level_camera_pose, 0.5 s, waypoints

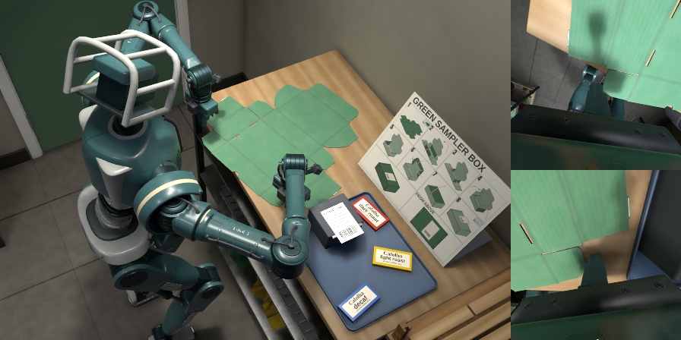R 147 1478 940, 1 100 1, 68 0 -73, 0. L -130 1440 1233, -1 100 0, 68 0 -73, 0. Base. Camera 1490, 2 81 59, 100 -3 0
R537870485501600501568500427000 L468860558499600500568500427000 B500500500

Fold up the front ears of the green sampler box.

R537870485501600501567500426000 L467870558499600499568500427000
